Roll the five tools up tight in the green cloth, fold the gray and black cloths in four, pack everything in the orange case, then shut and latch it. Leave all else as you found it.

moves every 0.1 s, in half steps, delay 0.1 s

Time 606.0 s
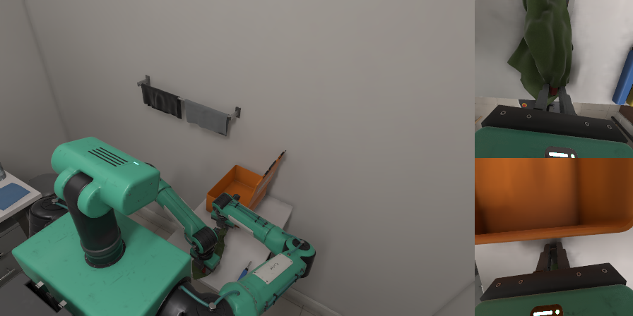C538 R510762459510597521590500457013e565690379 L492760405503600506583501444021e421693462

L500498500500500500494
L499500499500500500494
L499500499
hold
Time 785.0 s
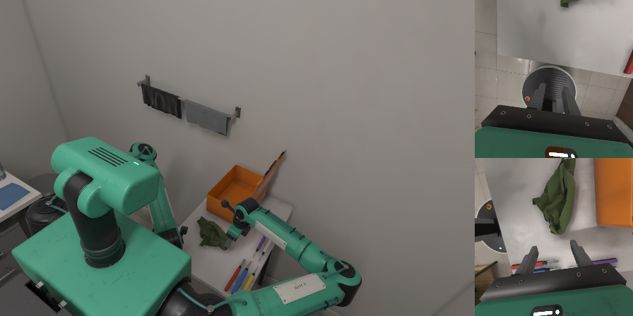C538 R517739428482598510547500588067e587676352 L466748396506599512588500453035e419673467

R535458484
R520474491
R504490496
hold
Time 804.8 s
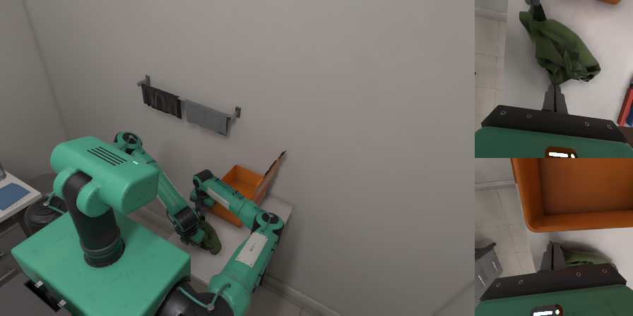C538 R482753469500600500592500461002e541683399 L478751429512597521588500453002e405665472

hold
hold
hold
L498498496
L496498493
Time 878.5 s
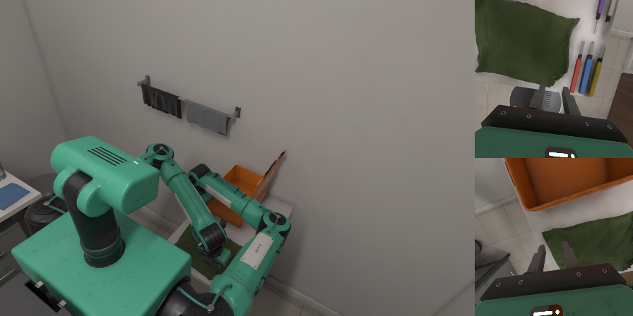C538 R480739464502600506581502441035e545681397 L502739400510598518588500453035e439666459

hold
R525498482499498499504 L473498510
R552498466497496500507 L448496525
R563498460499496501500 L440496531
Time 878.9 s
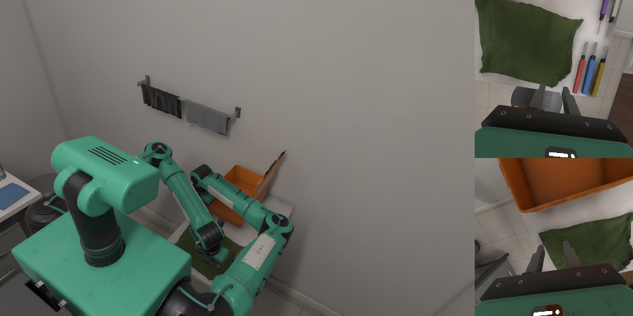C538 R484739462503600505581501442042e547681396 L499738403510598518588500453035e437666460

R563498460497496500504 L440496531
R563498460499496499500e554492461 L438496530
R561498462499494499504 L438496530
R561498462497494500500 L441496530
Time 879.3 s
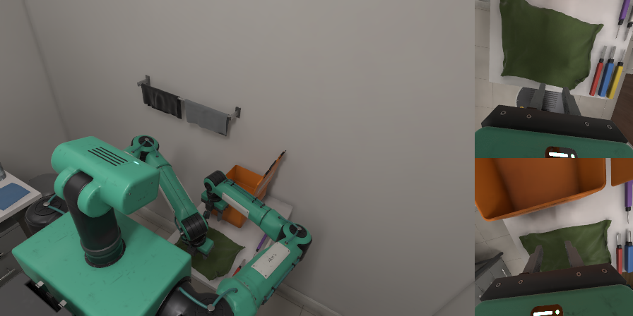C538 R498739454502600504583500445050e560681387 L485738410510598518588499453035e423664467

R560498460497496500505 L441496530
R551500452497496500500 L445498528
R541502445497496500505 L452500527
R536504443 L455500524
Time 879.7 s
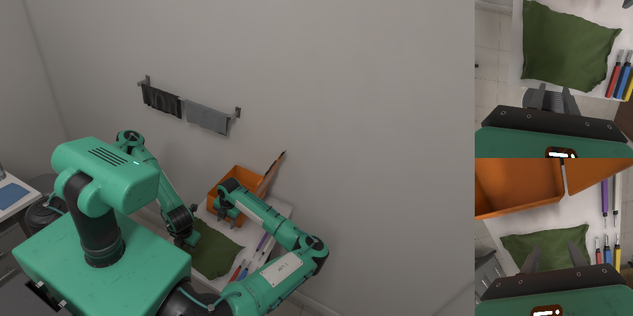C538 R510739444502600502585500448060e571680376 L473738416510598518588499453035e408662471

R536504443499496501505e537496450 L455500524
R536502443 L455502524
R536502443497496500505 L455502524
R536504443497496500500 L454502525
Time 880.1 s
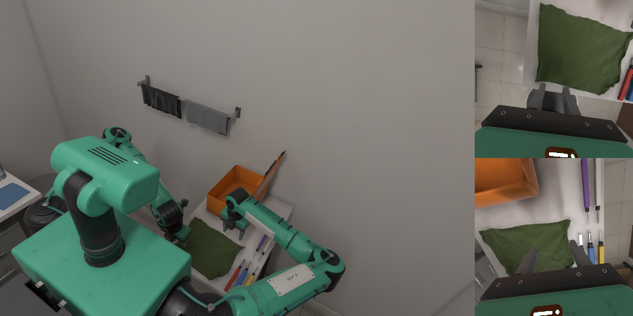C538 R518739432501600502587500450070e580680364 L463738422510598518588500453035e394661473

R536504443497496500505 L454500525
R536502443 L455500526
R531504444499498501503 L458500524
R519508446499498501500 L473500513
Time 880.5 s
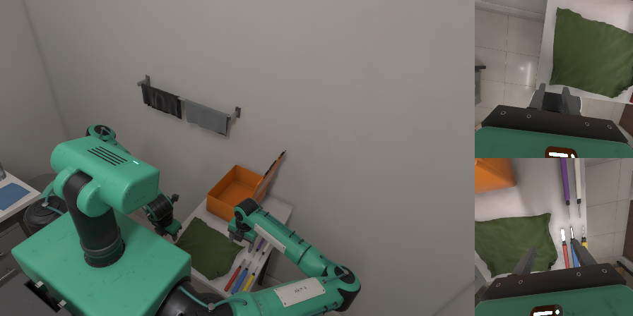C538 R526741419501600501588500452078e587680352 L453738428510598518588500453035e379660473

R506512450497498500503 L489500503
R500516453 L497500500
R499516452500500500504e511498469 L497500500
R497516451e509500467
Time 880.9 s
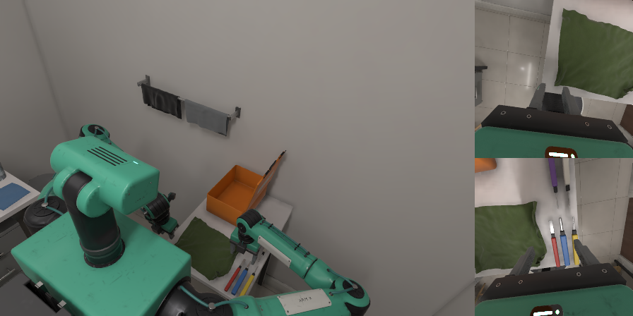C538 R528744408500600499588500453085e590681342 L451739429510598518588500453035e374660472

R499514452500500500503 L496498499
R499516452
R499516455 L497498500
R498508473 L497498500
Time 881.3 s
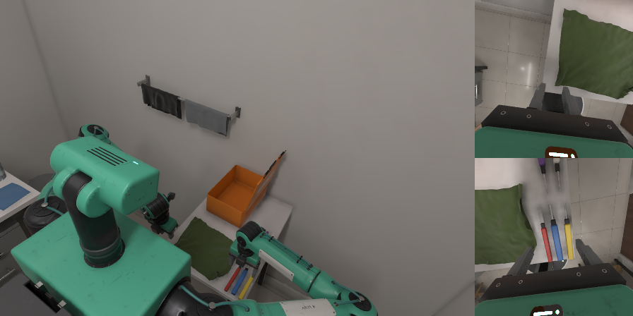C538 R528747398500600500588500453088e592681334 L450739430510598518588500453035e373660472

hold
hold
hold
R499498499
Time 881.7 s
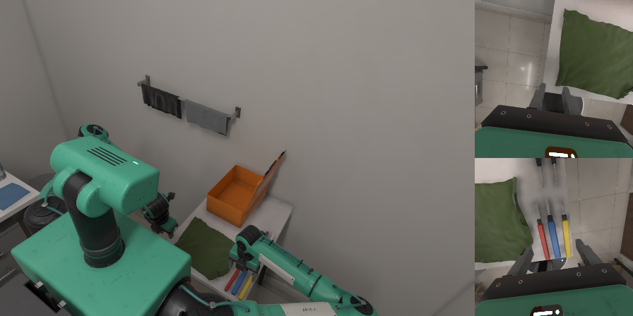C538 R528748396500600500588500453088e593682331 L450739430510598518588500453035e373660472

R500502497
R498516496
R500532494
R500538494501500499500
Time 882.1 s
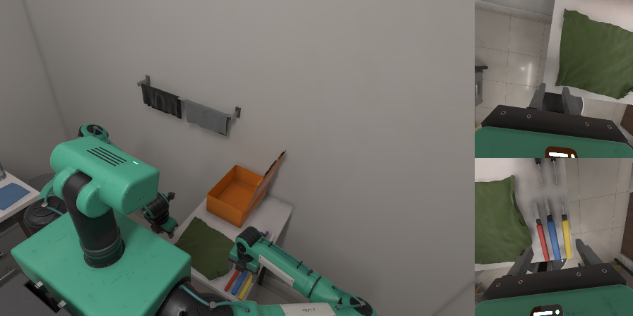C538 R528751395500600500588500453088e593683331 L450739430510598518588500453035e373660472

R501538493
R500528494
R500518497
R497514500
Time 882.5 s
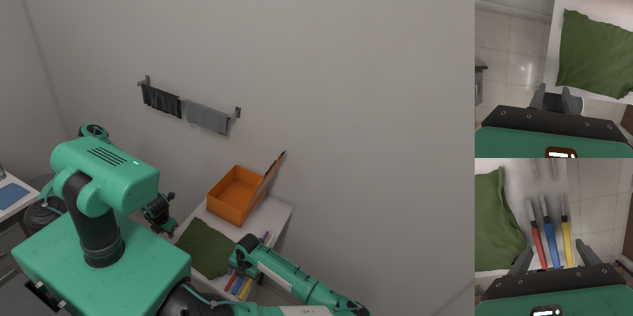C538 R528758394500600500588500453088e592686330 L450739430510598518588500453035e373660472

R497514500
R499514499
R499514499
R499508499e500498506
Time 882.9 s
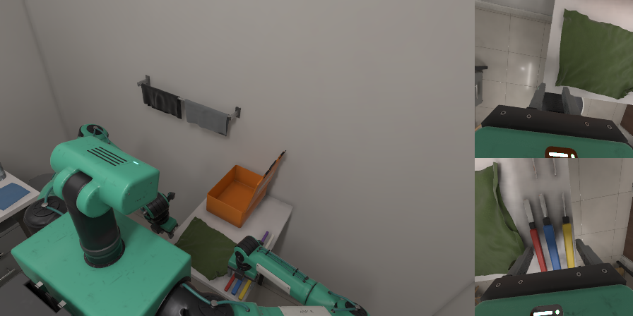C538 R528762395500600500588500453088e591688330 L450739430510598518588500453035e373660472

hold
hold
hold
R499498499500500500494
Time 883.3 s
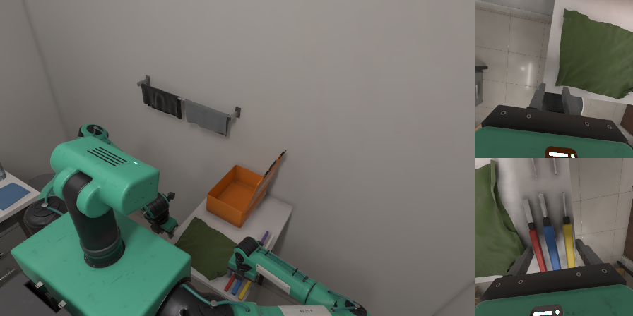C538 R528763395500600500588500453088e591688330 L450739430510598518588500453035e373660472

hold
hold
hold
R500498500500500500494
hold
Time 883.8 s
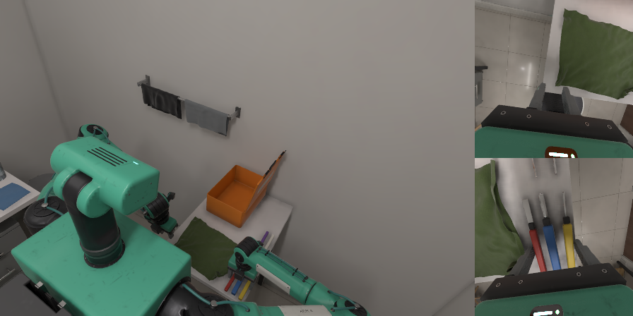C538 R528763395500600500588500453082e591688330 L450739430510598518588500453035e373660472

R499498499500500500496
hold
R500500497500500500494
hold
